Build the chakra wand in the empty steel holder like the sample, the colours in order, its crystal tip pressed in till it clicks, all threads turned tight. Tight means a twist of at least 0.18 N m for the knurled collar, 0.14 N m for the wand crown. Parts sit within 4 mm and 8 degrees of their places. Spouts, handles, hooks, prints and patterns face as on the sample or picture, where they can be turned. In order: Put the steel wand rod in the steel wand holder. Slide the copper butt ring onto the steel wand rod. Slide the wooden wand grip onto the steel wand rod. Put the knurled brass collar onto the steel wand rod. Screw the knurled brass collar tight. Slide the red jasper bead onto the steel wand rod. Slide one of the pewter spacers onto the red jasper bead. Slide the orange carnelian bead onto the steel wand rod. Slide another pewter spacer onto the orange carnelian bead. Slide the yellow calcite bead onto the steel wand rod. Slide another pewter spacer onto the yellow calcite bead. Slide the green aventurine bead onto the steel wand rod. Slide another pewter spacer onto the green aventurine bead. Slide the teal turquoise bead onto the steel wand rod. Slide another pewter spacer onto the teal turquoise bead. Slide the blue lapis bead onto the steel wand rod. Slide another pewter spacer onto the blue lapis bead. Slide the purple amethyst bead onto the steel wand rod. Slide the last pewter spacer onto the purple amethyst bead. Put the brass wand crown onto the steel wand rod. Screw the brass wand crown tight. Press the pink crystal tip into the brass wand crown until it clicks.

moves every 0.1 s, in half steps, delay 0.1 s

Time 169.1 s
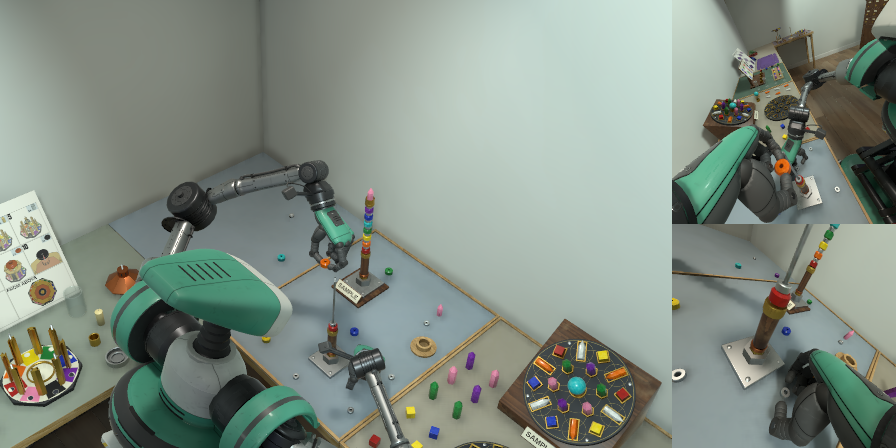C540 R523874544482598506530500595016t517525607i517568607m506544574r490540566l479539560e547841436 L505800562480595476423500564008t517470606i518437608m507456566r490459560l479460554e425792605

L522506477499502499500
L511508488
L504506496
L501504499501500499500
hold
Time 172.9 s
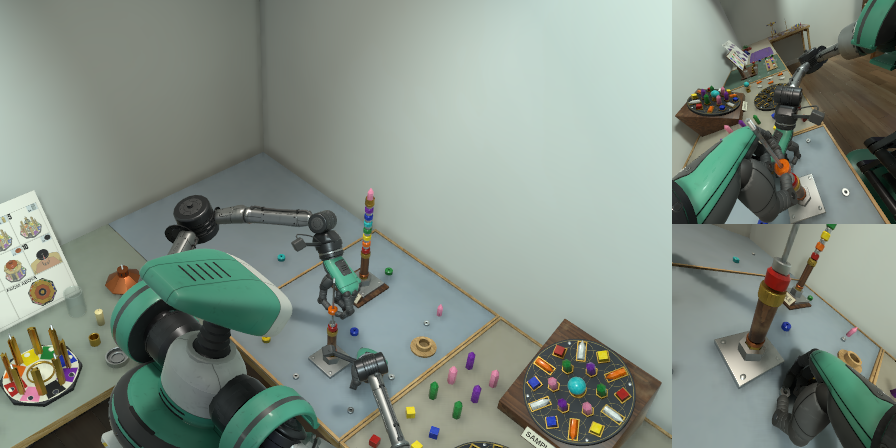C540 R525878545482598506530500595003t517533606i518560607m506543568r490540561l479540555e546842437 L508835558480595476424500565008t517470606i518437608m507456566r490458559l478459553e422807609

L500528500
Rm500501499r499501499 L500516500
Lt500499500i500502499
Lt501500500i500501500
Lt500501500i500499500
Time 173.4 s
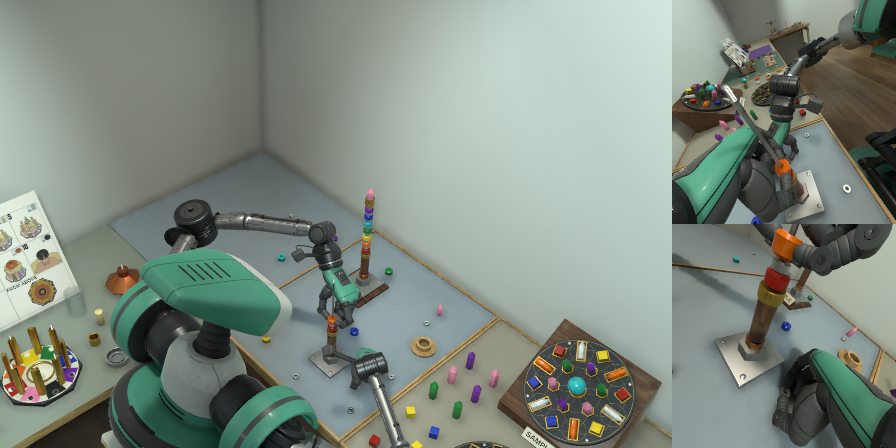C540 R525878545482598506530500595004t517533606i518560607m506545566r490542559l479541553e546842437 L508841558480595476424500565008t517470606i518437608m507456566r490458559l478459553e422809609

Lt500502500i500498500
Lt499503500i500498500
Lt500503500i500497500
Lt499505501i499494500m500500503r500500502l500500502
Lt499504500m500500505r500502503
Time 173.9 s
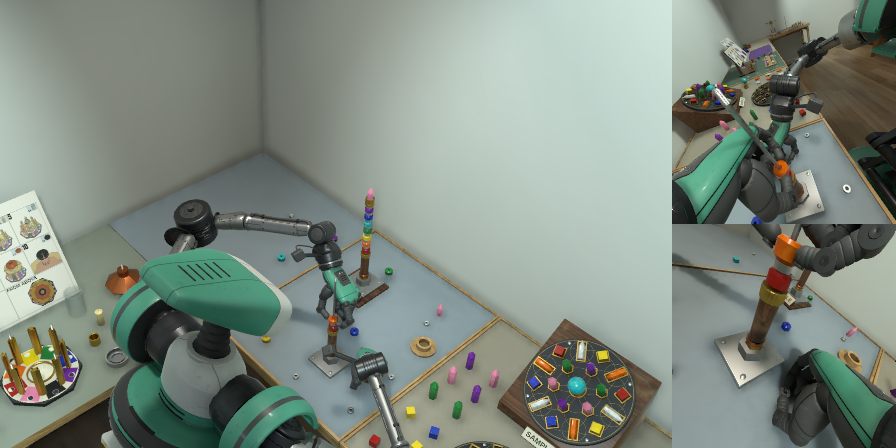C540 R525878545482598506530500595004t517534606i518560607m506545566r490542559l479541553e546842437 L508841558480595477424500565013t517473606i518434608m507456566r490458559l478459553e422809609

Lm500500506r500502504l501502503
Lm500500505r500502503l501502503
Lr500500502
Lr500500502l500501502
R499498499 L501500501t500501500i500499500m500500501l500500502
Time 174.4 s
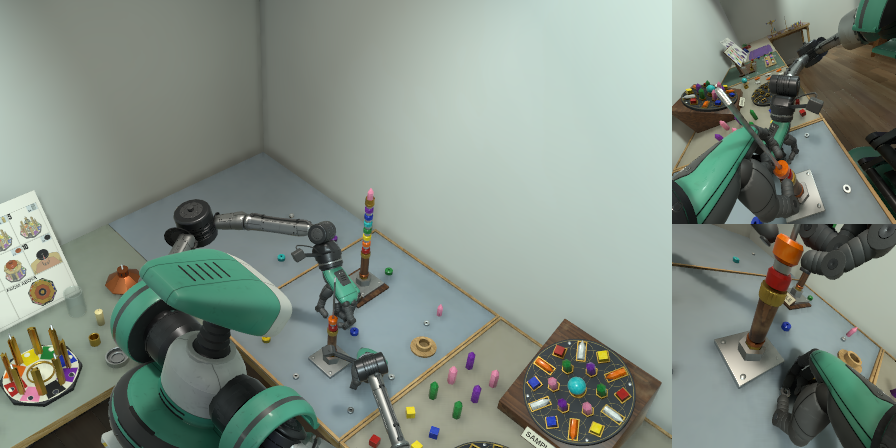C540 R525878545482598506530500595004t517534606i518560607m506545566r490542559l479541553e546842437 L508841558480595477424500565019t516477606i517429608m507456573r490460564l479461558e422809609

R499492499 L504500507r500500502
R499478501500496500500 L508500515r500499501
R499460504500492500500 L509502525r500499501
R497438509500486500500 L501506540
R495418514500480500500 L486510556500498500500e472504506
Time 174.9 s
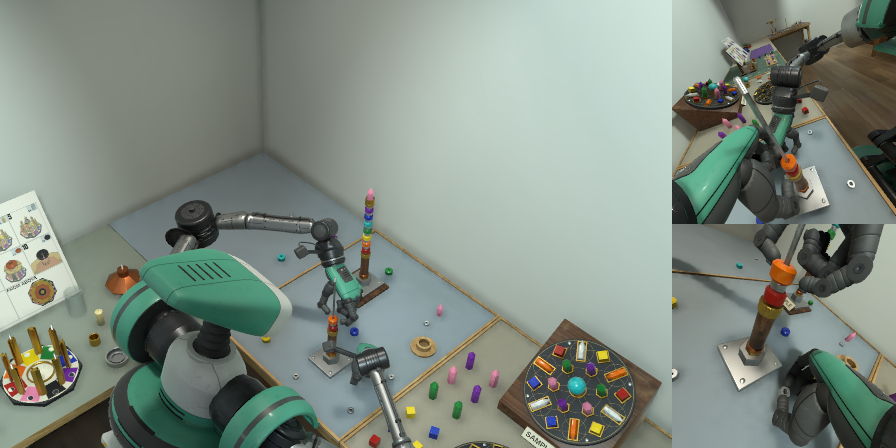C540 R524870546481598505524500597004t517533606i518560608m506545566r490542559l479541553e548840439 L510841564480595477424500565020t516478606i517428608m507456574r490460566l478461559e422810609

R496404516499474501500 L465514566e452508510
R500396517499470501500 L442518567500498500500e432512510
R505392515500466503500 L427524560500498500500e421516508
R509394511500462503500 L417526553e412514502
R512398508500462503500 L413528542500498500500e409512497
